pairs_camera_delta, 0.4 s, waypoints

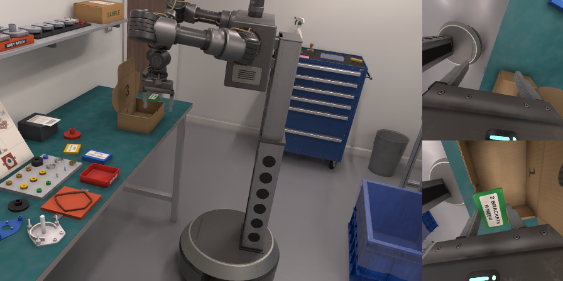R -283 -220 1889, -10 89 44, -98 -16 11, 54. L -228 -144 1640, -10 89 44, -98 -15 8, 99. Base. Camera 791, 11 -89 -44

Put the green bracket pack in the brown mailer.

R: position x=-45 y=+49 z=-44 rotation rx=-0.4 ry=+0.1 rz=+0.3 grip=-2 | L: position x=+0 y=+0 z=+0 | base forward=+0 left=+0 turn_left=+0.0
